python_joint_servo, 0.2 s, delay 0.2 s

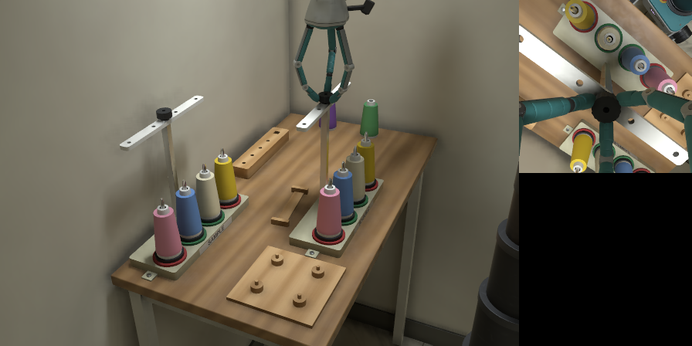R joints 87 35 -87 127 88 -92 -17, 445 -43 278, 0 0 -100, -33 95 0, 23, tips 0 -17 199, 17 9 199, -14 9 199. Torso joints 464. Base. Camera -116 875 714, 54 -68 -50, -79 -61 -4
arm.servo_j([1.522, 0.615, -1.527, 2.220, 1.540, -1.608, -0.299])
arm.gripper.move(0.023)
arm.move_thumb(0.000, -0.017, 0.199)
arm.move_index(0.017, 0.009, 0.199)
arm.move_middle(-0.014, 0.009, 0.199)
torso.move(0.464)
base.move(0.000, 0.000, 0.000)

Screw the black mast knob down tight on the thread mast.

arm.servo_j([1.534, 0.615, -1.521, 2.220, 1.559, -1.611, 0.439])
arm.gripper.move(0.007)
arm.move_thumb(0.000, 0.005, 0.190)
arm.move_index(-0.013, -0.006, 0.186)
arm.move_middle(0.013, -0.009, 0.186)
torso.move(0.459)
